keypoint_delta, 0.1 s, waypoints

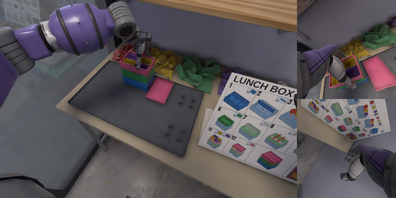R 327 286 -8, -9 55 -83, 68 64 36, 46, tips 15 16 124, 21 78 125, 4 78 125, -12 79 122. L -24 390 498, 2 100 -4, -32 -3 -95, 66, tips 15 8 124, 16 -102 124, 6 -44 75, -10 -40 66. Base. Head 24 54. Camera 567, 0 81 59, 100 0 0

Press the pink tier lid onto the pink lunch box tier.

R500500500503503501497497498t500500501i500500500m500499499r500500500 L495499478525500505474499505t500500500i500500500m500500500r500499499 B500500500 E500496
